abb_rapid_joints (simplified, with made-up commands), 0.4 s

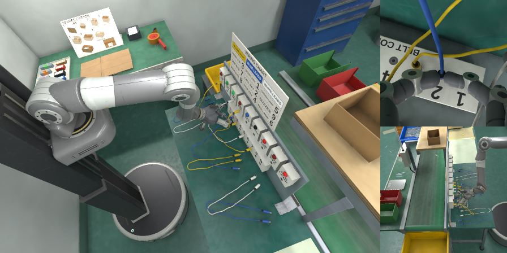R joints 24 87 25 101 32 -75 -114, 689 -51 839, 78 -24 -57, 12 96 -24, 4, tips 0 -17 160, 30 95 177, 0 10 162, -30 95 177. Torso joints 987. Base. Camera 287 -576 1781, 17 53 -83, 87 -48 -13
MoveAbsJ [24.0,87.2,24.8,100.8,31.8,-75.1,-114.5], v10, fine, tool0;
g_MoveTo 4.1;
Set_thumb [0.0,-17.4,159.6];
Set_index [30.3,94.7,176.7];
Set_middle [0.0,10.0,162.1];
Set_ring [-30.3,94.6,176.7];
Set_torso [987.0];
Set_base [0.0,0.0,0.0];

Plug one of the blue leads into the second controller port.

MoveAbsJ [26.6,98.1,24.0,94.9,21.7,-95.8,-102.6], v150, fine, tool0;
g_MoveTo 0.0;
Set_thumb [0.0,3.7,145.6];
Set_index [30.3,94.6,176.8];
Set_middle [0.0,-21.0,138.0];
Set_ring [-30.3,94.4,176.8];
Set_torso [988.5];
Set_base [0.3,0.0,0.0];
